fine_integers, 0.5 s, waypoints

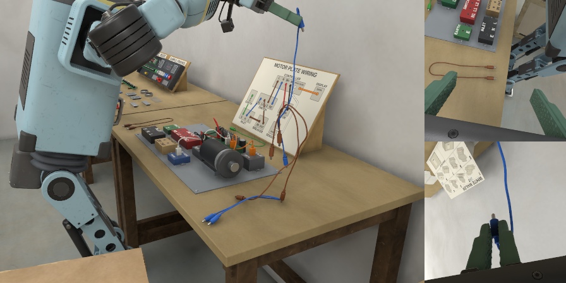R 380 -555 465, 67 -60 -44, 64 76 -6, 11. L 212 380 251, 0 -70 -71, -100 -1 1, 99. Base. Camera -190 -1262 518, 43 83 -35, 89 -46 0
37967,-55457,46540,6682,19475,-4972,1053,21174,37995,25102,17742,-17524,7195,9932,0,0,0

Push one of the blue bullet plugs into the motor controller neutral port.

38347,-55322,46525,6592,19356,-4841,0,21155,37998,25120,17742,-17529,7202,9932,3,-1,0
